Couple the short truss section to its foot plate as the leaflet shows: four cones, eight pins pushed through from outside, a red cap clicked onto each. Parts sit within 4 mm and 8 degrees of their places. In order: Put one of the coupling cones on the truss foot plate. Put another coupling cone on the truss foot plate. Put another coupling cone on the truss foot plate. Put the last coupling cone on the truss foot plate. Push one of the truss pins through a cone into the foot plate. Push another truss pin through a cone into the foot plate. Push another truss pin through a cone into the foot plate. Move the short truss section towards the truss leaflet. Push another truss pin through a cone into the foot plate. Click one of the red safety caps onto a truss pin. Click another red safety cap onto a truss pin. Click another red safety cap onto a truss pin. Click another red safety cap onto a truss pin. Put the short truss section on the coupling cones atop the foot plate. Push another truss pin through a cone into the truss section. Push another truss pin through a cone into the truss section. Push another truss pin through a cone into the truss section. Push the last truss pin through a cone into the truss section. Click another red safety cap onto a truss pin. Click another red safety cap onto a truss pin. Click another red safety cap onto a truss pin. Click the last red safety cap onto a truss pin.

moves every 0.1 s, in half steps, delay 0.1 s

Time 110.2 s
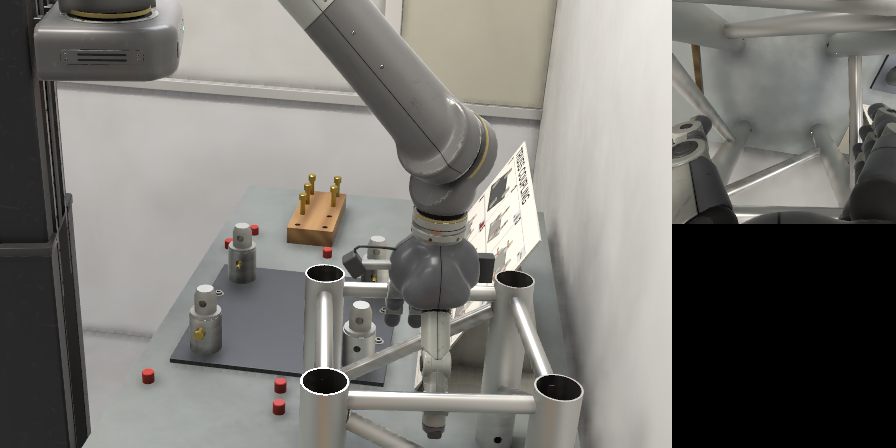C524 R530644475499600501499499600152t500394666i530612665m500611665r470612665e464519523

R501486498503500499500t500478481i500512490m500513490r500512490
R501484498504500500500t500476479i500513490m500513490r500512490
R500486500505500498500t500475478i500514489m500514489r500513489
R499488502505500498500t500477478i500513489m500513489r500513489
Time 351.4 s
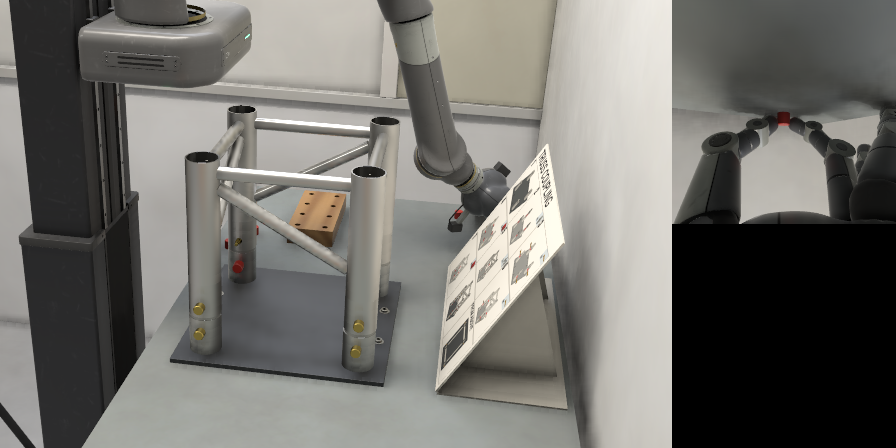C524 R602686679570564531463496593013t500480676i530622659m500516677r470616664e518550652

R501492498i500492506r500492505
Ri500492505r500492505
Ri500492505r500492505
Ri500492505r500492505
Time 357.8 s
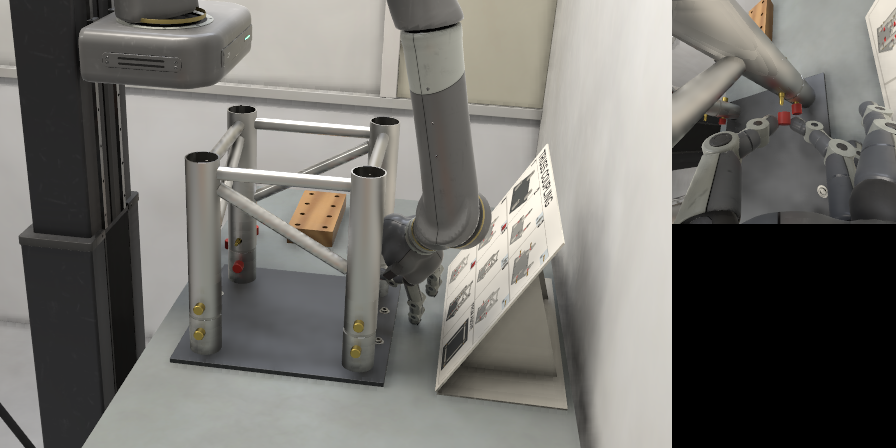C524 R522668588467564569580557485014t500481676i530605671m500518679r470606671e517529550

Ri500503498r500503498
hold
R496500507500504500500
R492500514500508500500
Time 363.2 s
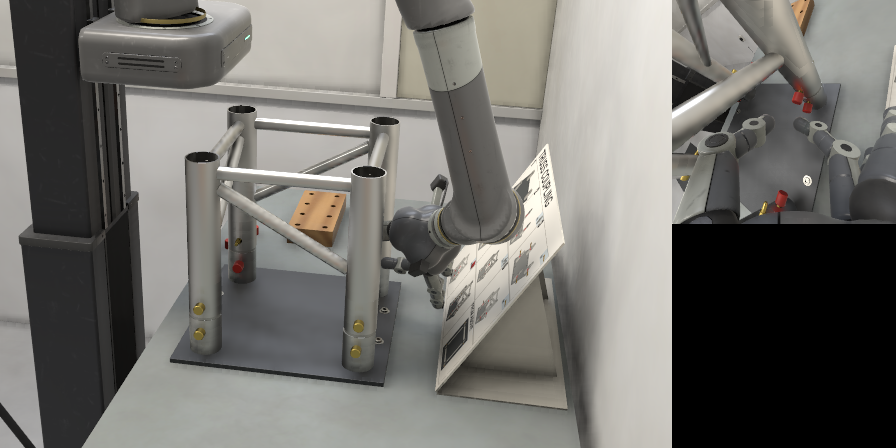C524 R522660583451558565584551517024t500475676i530625657m500523679r470624657e517530551

R516472479514478487500
R520472481512478486500
R523470483512480486500
R526466487512482486500t500497500m500503500
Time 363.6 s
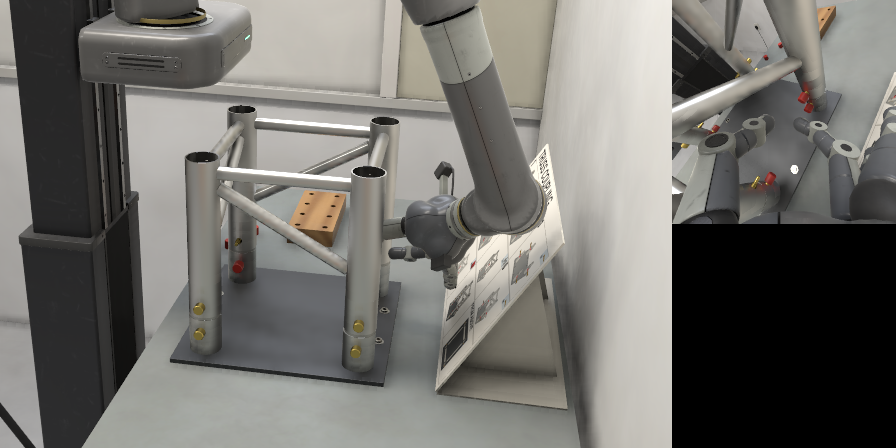C524 R526654578446557561584540537024t500475676i530625657m500523679r470624657e516528550

R528462486513482484500t500488500m500511500
R529460489514482483500t500480500m500519500
R532458488512484482500t500475499m500524499
R535452485506488481500t500473499m500526499
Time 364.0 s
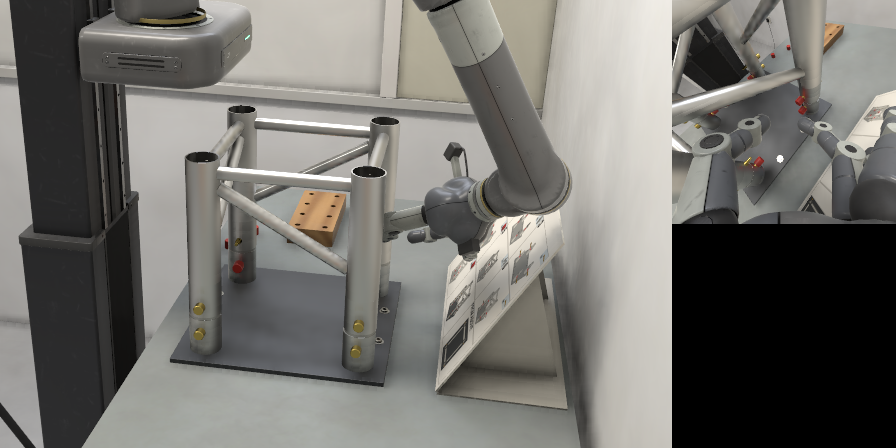C524 R532646575444558560582525552044t500466676i530625657m500533679r470624657e515525549

R540442481497500480500
R538432480489510483500t500488500
R532430492482518492500
R521438507479524505500
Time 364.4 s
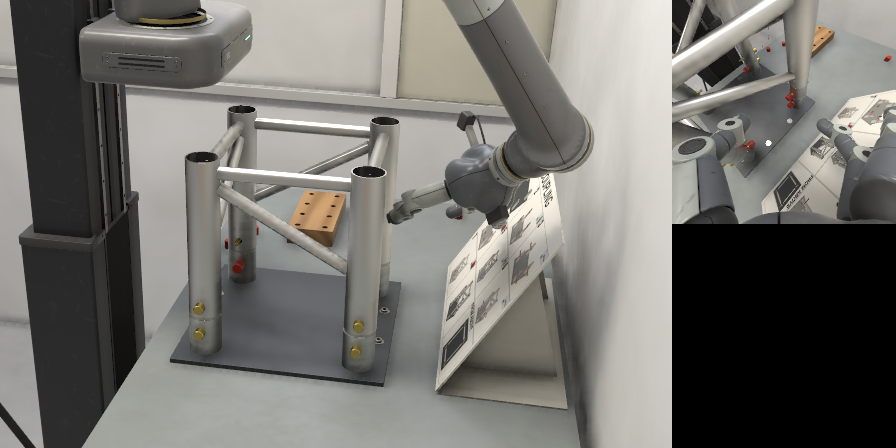C524 R540633571453567558584513553093t500441676i530625657m500557678r470624657e511512549

R515450515477526513500
R512462516478526515500
R508472514480524516500
R506480515480524516500
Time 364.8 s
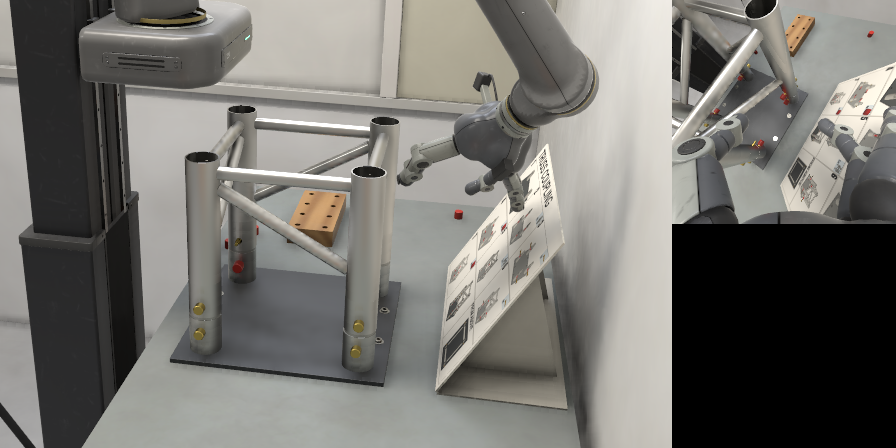C524 R544623573458573554590525535096t500439676i530625657m500558678r470624657e508499556

R503488515479524518500
R501496514479524518500
R501502514479524518500
R499504513480524516500e513490539
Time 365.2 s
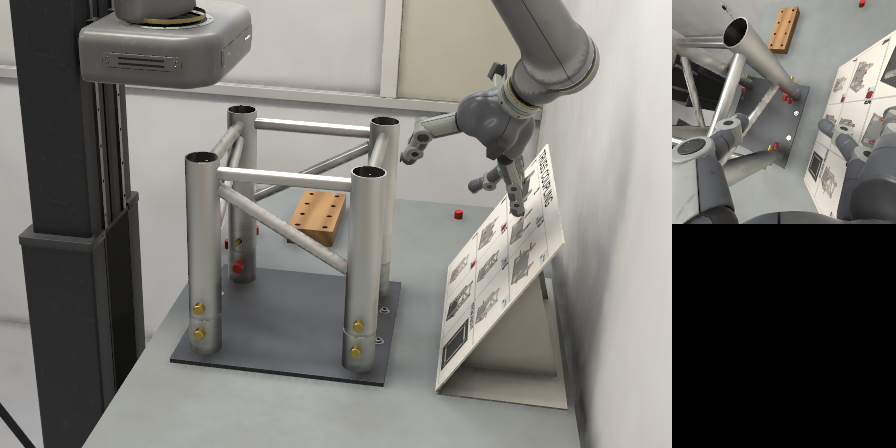C524 R545619576459577549590543510096t500439676i530625657m500558678r470624657e509494564

R499504515478524515500e512490541
R499504518478524515500
R500506516478524515500
R499506515478524515500
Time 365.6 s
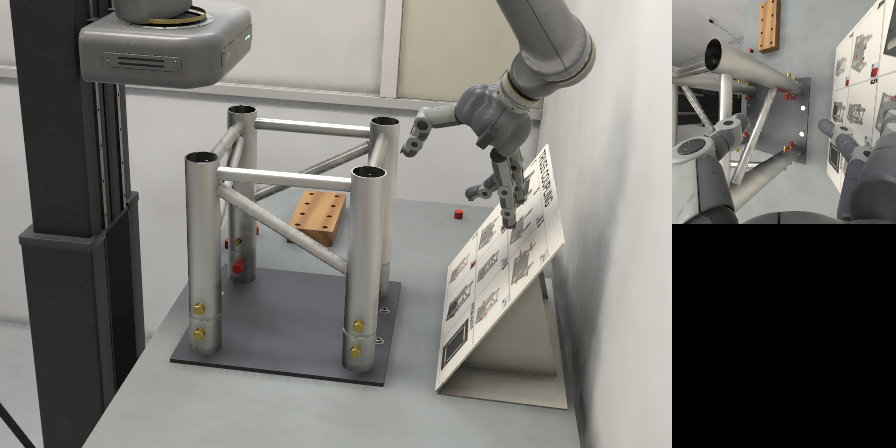C524 R545620579458579544583553484096t500439676i530625657m500558678r470624657e512492572

R498508517478524515500
R498508517478524515500
R499510518479524513500
R500514516477524513500
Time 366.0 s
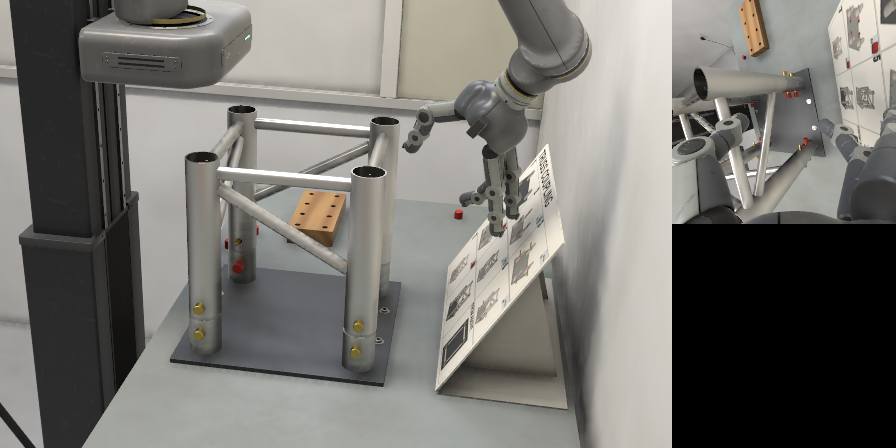C524 R545622583456581539571558460096t500439676i530625657m500558678r470624657e514492580

R502516517477524513500
R504516518477524513500
R504520518475524512500
R505522521475524512500
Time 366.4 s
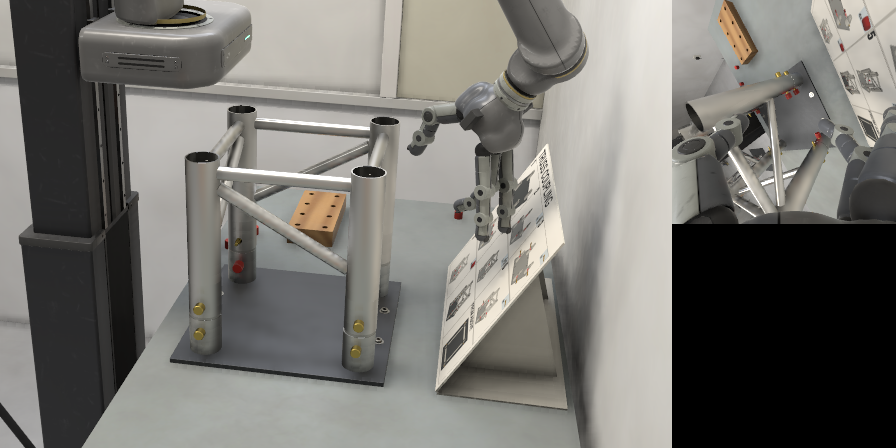C524 R545625586455583533555555437096t500439676i530625657m500558678r470624657e516493588

R503524524475524512500
R499528527475522512500
R494528528475522512500
R492528527474522513500
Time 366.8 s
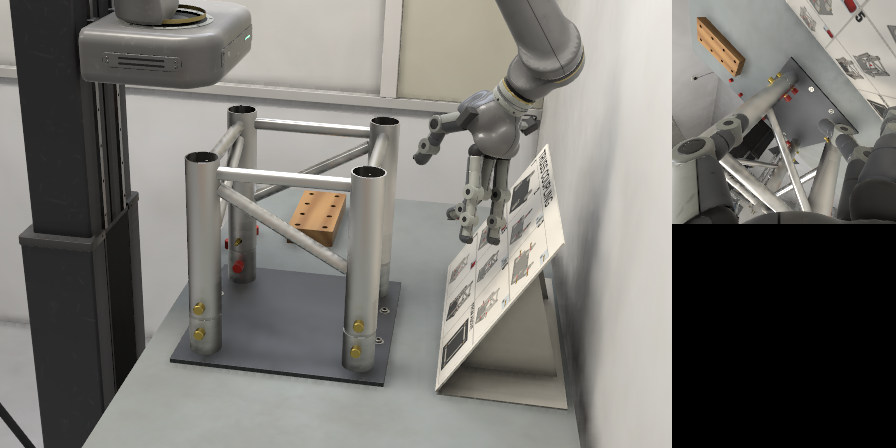C524 R546630591453584527539547421096t500439676i530625657m500558678r470624657e520497598

R488528530474522513500
R488528530474522511500
R488528530474522511500
R485528531474522511500
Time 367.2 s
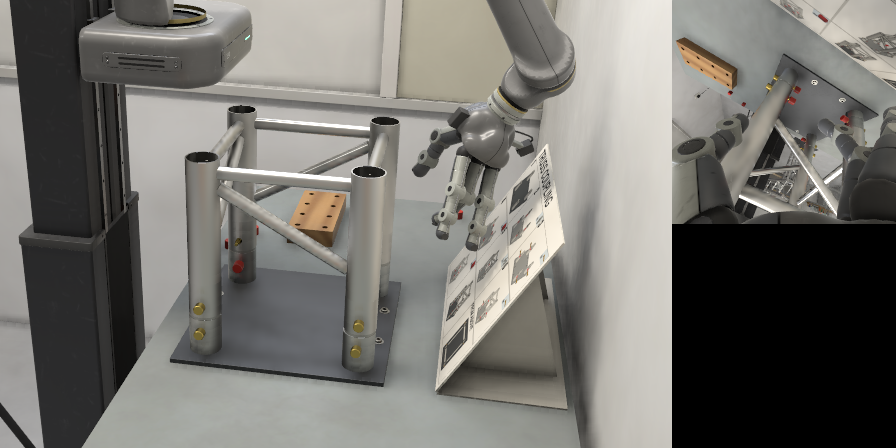C524 R543636597448583519520533408096t500439676i530625657m500558678r470624657e522502609

R482532529474522511500
R478538524475522512500
R466550516477520517500
R458560506479518521500
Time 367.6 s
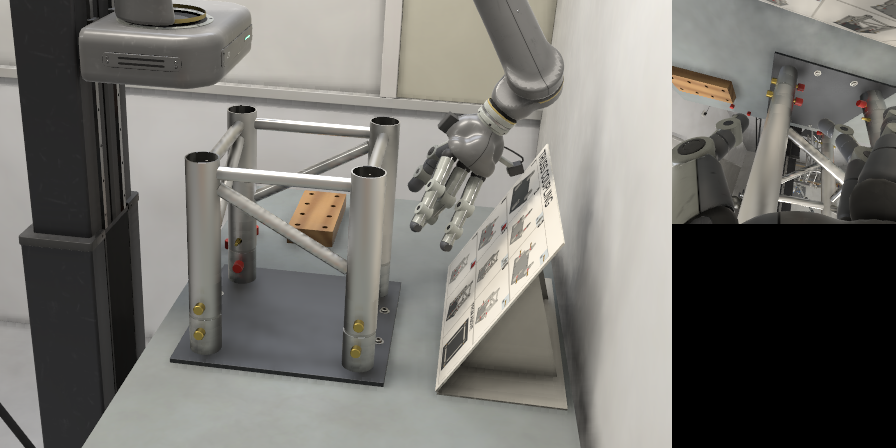C524 R539644604443581511498512401096t500439676i530625657m500558678r470624657e524509620

R461560501486512517500
R466552500492508510500
R472542501
R477534504499500502500
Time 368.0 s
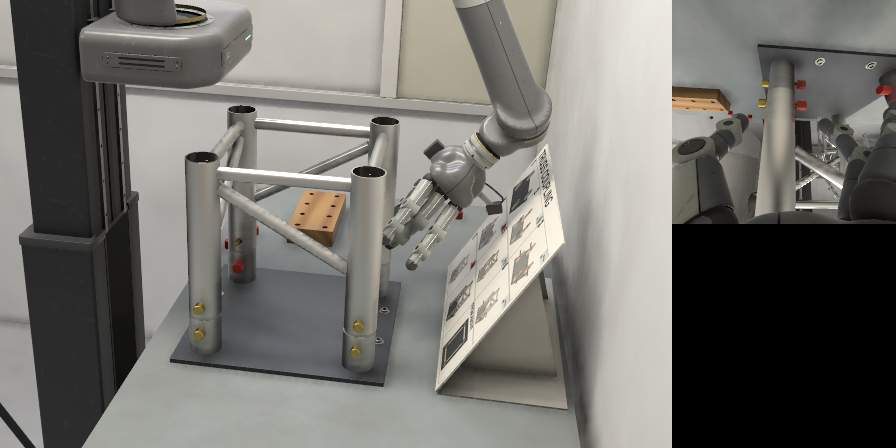C524 R530657605434574508487499401096t500439676i530625657m500558678r470624657e527523624

R482532504500500500500
R482532504
R484526500
R488518500
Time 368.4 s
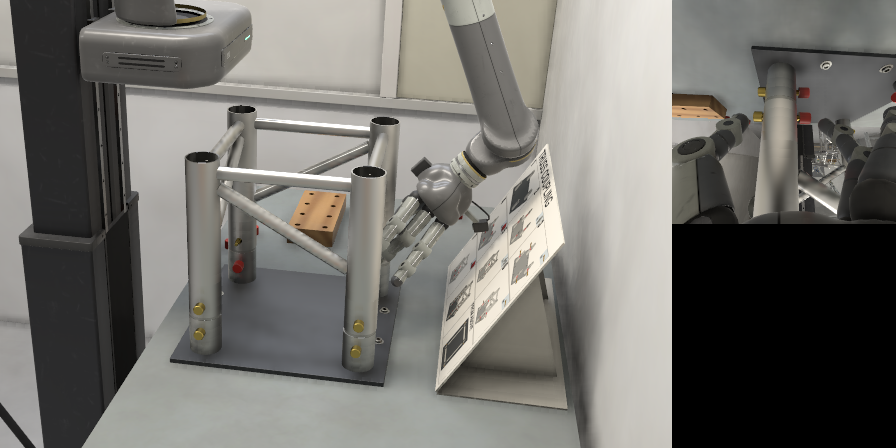C524 R526664605433574508487499401096t500439676i530625657m500558678r470624657e528528625

R495510502
hold
hold
hold
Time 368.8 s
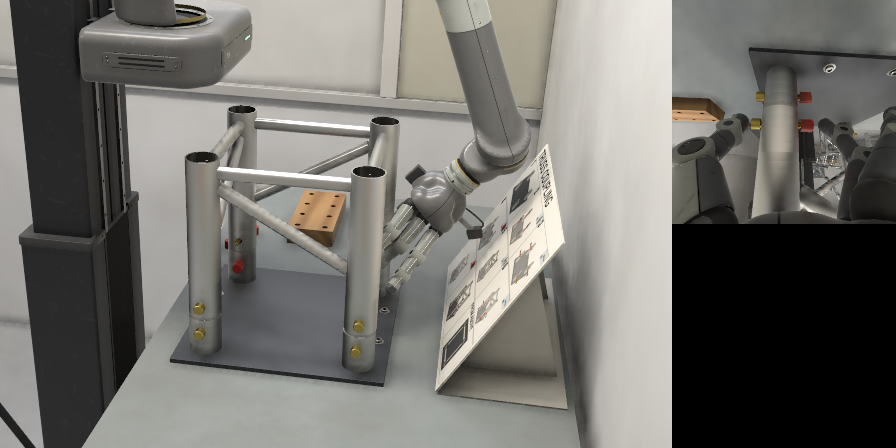C524 R524667606433574508487499401096t500439676i530625657m500558678r470624657e528530625

hold
R499500497t500509500m500491500
Rt500504500m500496500
Rt500511500i500495504m500485500r500496504
Rt500504500i500500501m500495500r500501500
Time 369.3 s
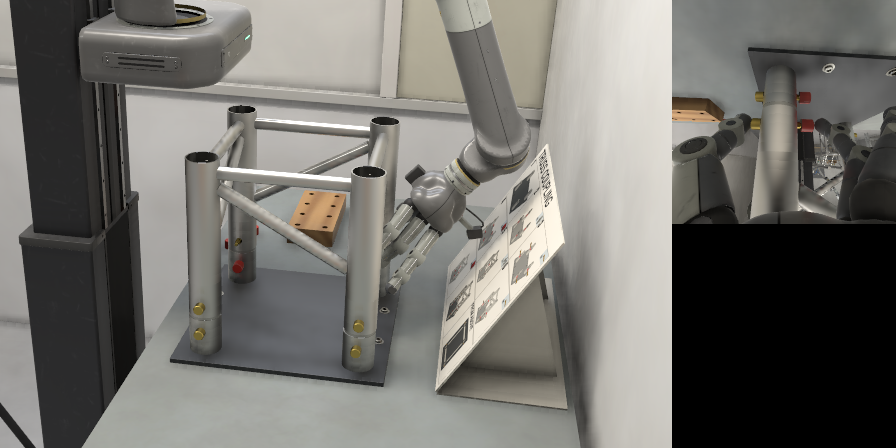C524 R524667605434574508487499401086t500444676i530625657m500553678r470624657e528530625

Rt500496500i500501499m500495500
Rt500507499i500500501m500489499r500499500
Rt500517498i500494505m500475496r500496504
Rt500527496i500493506m500465492r500493506
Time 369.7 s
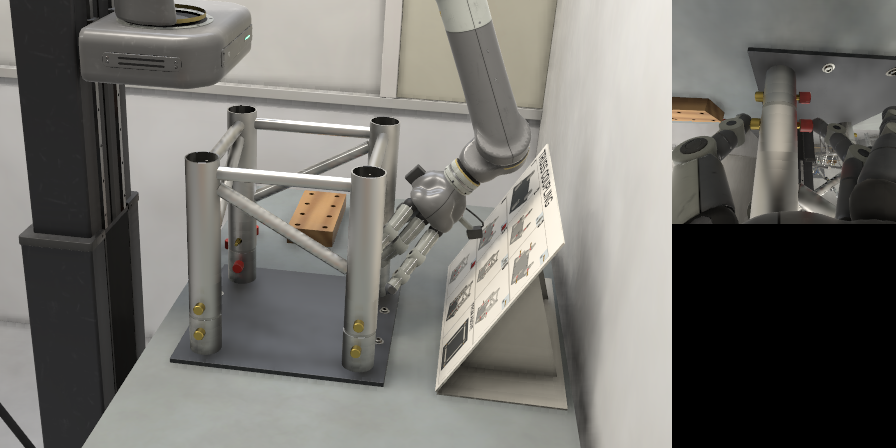C524 R524667605434574508487499401079t500445676i530623658m500547678r470621660e528530625

Rt500524497i500492506m500467492r500492506
Rt500524497i500492506r500492506
Rt500521498i500492506m500471494r500493505
Rt500515499i500495503m500479497
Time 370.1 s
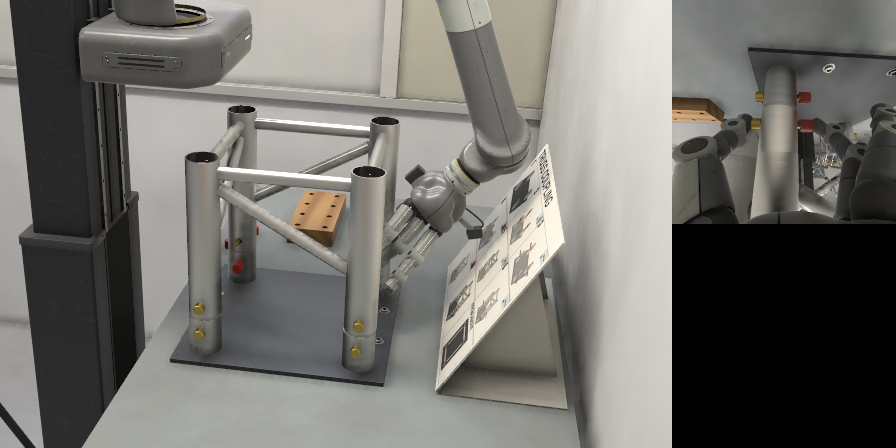C524 R524667605434574508487499401076t500447676i530613666m500546678r470613667e528530625

Rt500505500i500502499m500493500r500501499
Rt500499500i500505496m500501500r500504497
Rt500498500m500502500
R499500497t500497500m500503500
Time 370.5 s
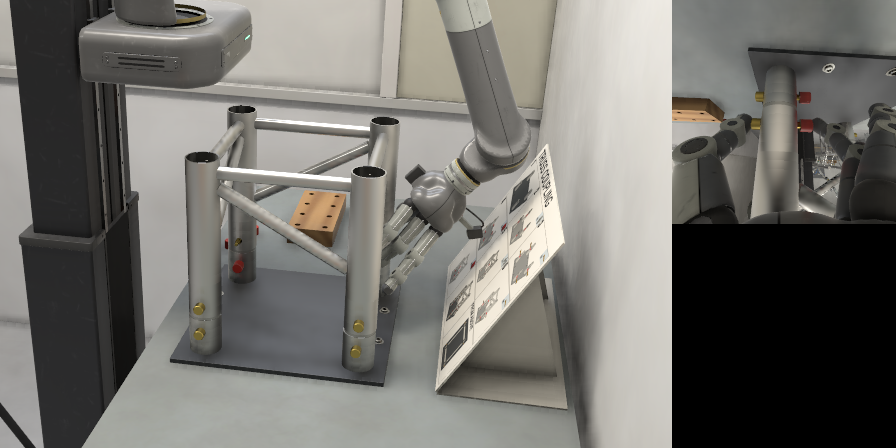C524 R524667605434574508487499401080t500445676i530614666m500548678r470613667e528529625

Rt500496500m500503500
Rt500492500i500505496m500509500r500505496
Ri500507495r500508494
Rt500497500i500507494r500508493
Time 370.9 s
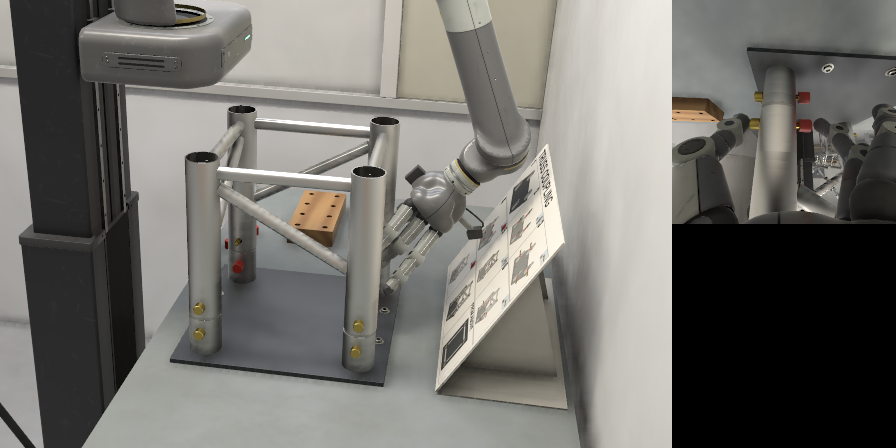C524 R524667605434574508487499401091t500439676i530617663m500554678r470616664e528530624

Rt500501500i500505496r500506495
hold
Rt500502500r500502498
Ri500501499
hold
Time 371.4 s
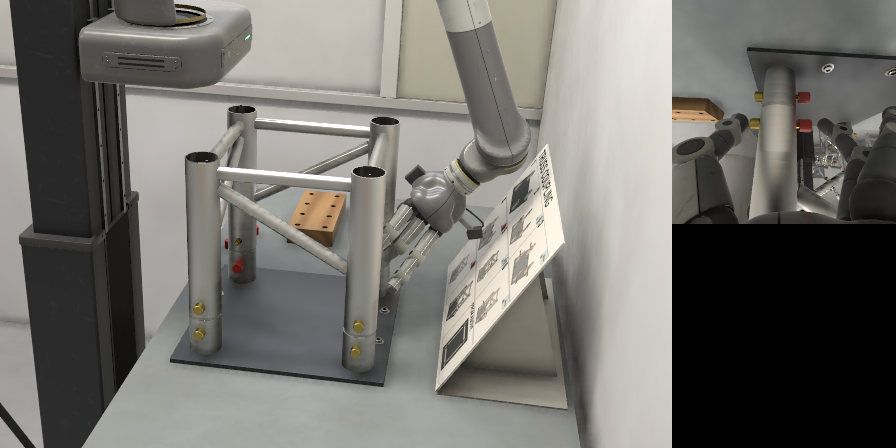C524 R524667605434574508487499401096t500439676i530624657m500557678r470624658e528530624

hold
R507488499
R516474500t500504500m500496500
R523458499t500512500m500488500
